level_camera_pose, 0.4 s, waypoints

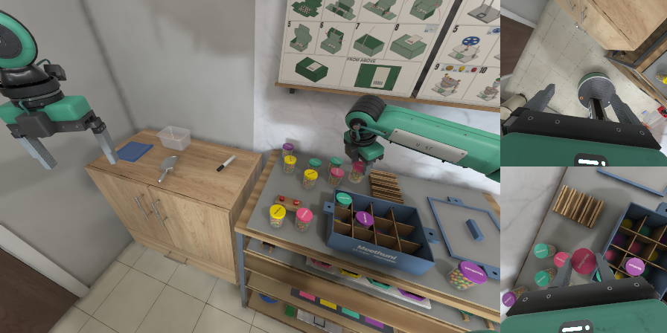R 356 402 492, 35 92 16, 27 7 -96, 46. L -342 244 318, 0 100 0, 99 0 13, 110. Base. Camera 577, 0 64 77, 100 0 0
R589601373535592516527507404046 L414561329500600500599500513110 B500500500

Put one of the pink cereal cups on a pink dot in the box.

R600604335533594509526500403041 L415561329500600500599500513110
